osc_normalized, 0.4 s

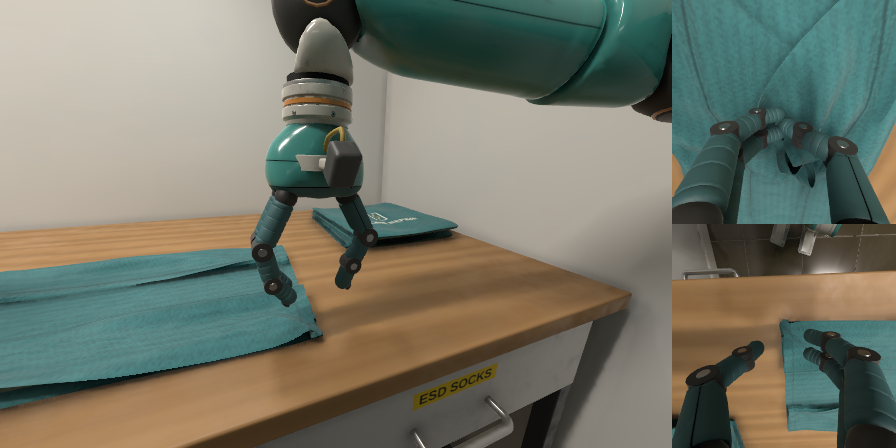R 415 21 64, -1 3 -100, -35 94 3, 43, tips 0 -31 145, 12 30 147, -12 30 147. L 381 534 24, -1 0 -100, 94 34 -1, 0, tips 0 4 141, 12 -7 144, -12 -5 143. Base. Head 0 15. Camera 192 0 183, 97 0 -26, 0 -100 0

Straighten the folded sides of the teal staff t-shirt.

[0.000, 0.000, 0.000, 0.000, 0.000, 0.000, 0.31, 0.000, 0.000, 0.000, 0.000, 0.000, 0.000, 0.000, 0.000, 0.000, -0.007, -0.001, 0.011, 0.000, 0.000, 0.000, 1.00, 0.000, -0.006, -0.005, 0.000, 0.008, -0.008, 0.000, 0.008, -0.003, 0.000, 0.000, 0.000, 0.000, 0.000]
